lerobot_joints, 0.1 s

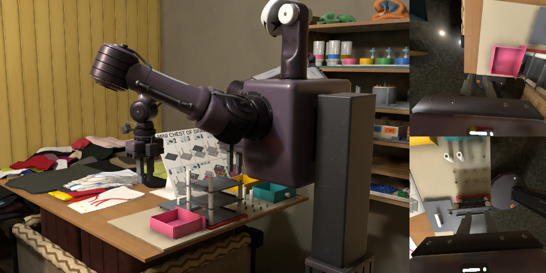R joints 122 38 -119 124 -69 16 83, 389 -138 178, 0 1 -100, -100 0 0, 29. L joints 133 53 -128 122 -76 20 -27, 411 242 211, 0 0 -100, 0 -100 0, 22. Torso joints 785. Base. Camera -620 990 554, 71 -69 -17, -70 -72 0
{"right_j1.pos": 122.5, "right_j2.pos": 38.3, "right_j3.pos": -118.8, "right_j4.pos": 124.5, "right_j5.pos": -69.3, "right_j6.pos": 16.3, "right_j7.pos": 83.0, "right_grip.pos": 27, "left_j1.pos": 133.4, "left_j2.pos": 53.5, "left_j3.pos": -127.6, "left_j4.pos": 121.8, "left_j5.pos": -76.1, "left_j6.pos": 20.0, "left_j7.pos": -27.4, "left_grip.pos": 20, "t1.pos": 784.7, "forward.pos": 0.0, "left.pos": 0.0, "turn_left.pos": 0.0}

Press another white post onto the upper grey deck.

{"right_j1.pos": 124.8, "right_j2.pos": 45.8, "right_j3.pos": -123.4, "right_j4.pos": 123.0, "right_j5.pos": -71.1, "right_j6.pos": 15.6, "right_j7.pos": 73.1, "right_grip.pos": 27, "left_j1.pos": 133.4, "left_j2.pos": 53.4, "left_j3.pos": -127.6, "left_j4.pos": 121.9, "left_j5.pos": -76.1, "left_j6.pos": 20.0, "left_j7.pos": -27.3, "left_grip.pos": 20, "t1.pos": 784.3, "forward.pos": 0.0, "left.pos": 0.0, "turn_left.pos": 0.0}
